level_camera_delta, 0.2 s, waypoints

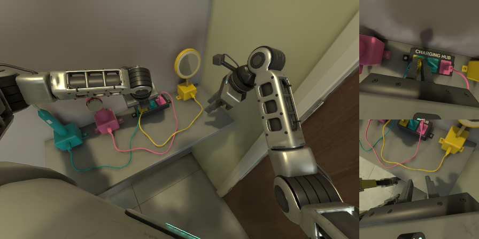R 104 381 357, -45 87 17, 35 0 94, 32. L -156 450 431, -23 87 43, 88 0 48, 10. Base. Camera 514, 0 79 61, 100 0 0

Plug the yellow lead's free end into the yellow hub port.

R500500501500500500500 L499506501500500500490 B500500500
